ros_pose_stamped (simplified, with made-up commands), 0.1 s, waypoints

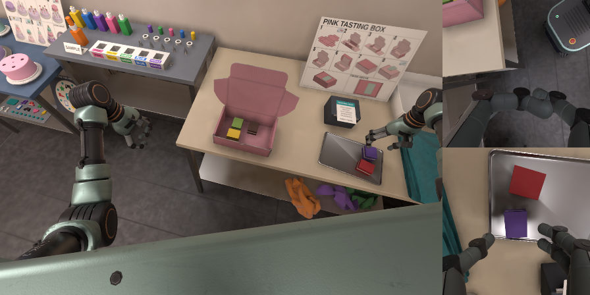R 420 -659 86, 0 0 -100, 40 92 0, 59, tips 0 -39 146, 12 37 147, -12 37 147. L 536 196 141, 5 -35 -94, -82 52 -23, 5, tips 0 30 138, 12 22 98, -12 -6 141. Base. Camera 119 -10 747, 49 -6 -87, -13 -99 0
right_pose: {position: {x: 0.4201, y: -0.6593, z: 0.0857}, orientation: {x: -0.202, y: -0.979, z: 0.002, w: 0.001}}
right_gripper: {position: 0.0589}
right_thumb: {thumb_x: 0.0000, thumb_y: -0.0386, thumb_z: 0.1457}
right_index: {index_x: 0.0115, index_y: 0.0374, index_z: 0.1470}
right_middle: {middle_x: -0.0115, middle_y: 0.0373, middle_z: 0.1466}
left_pose: {position: {x: 0.5362, y: 0.1959, z: 0.1407}, orientation: {x: 0.462, y: -0.869, z: 0.166, w: 0.062}}
left_gripper: {position: 0.0048}
left_thumb: {thumb_x: 0.0000, thumb_y: 0.0299, thumb_z: 0.1377}
left_index: {index_x: 0.0115, index_y: 0.0216, index_z: 0.0976}
left_middle: {middle_x: -0.0115, middle_y: -0.0057, middle_z: 0.1410}
base: {forward: 0.0000, left: 0.0000, turn_left: 0.000}

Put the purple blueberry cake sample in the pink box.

right_pose: {position: {x: 0.4201, y: -0.6593, z: 0.0557}, orientation: {x: -0.202, y: -0.979, z: 0.002, w: 0.001}}
right_gripper: {position: 0.0526}
right_thumb: {thumb_x: 0.0000, thumb_y: -0.0366, thumb_z: 0.1457}
right_index: {index_x: 0.0115, index_y: 0.0354, index_z: 0.1470}
right_middle: {middle_x: -0.0115, middle_y: 0.0363, middle_z: 0.1465}
left_pose: {position: {x: 0.5367, y: 0.1967, z: 0.1404}, orientation: {x: 0.462, y: -0.869, z: 0.167, w: 0.062}}
left_gripper: {position: 0.0043}
left_thumb: {thumb_x: 0.0000, thumb_y: 0.0301, thumb_z: 0.1378}
left_index: {index_x: 0.0115, index_y: 0.0214, index_z: 0.0982}
left_middle: {middle_x: -0.0115, middle_y: -0.0056, middle_z: 0.1410}
base: {forward: 0.0001, left: 0.0000, turn_left: 0.000}
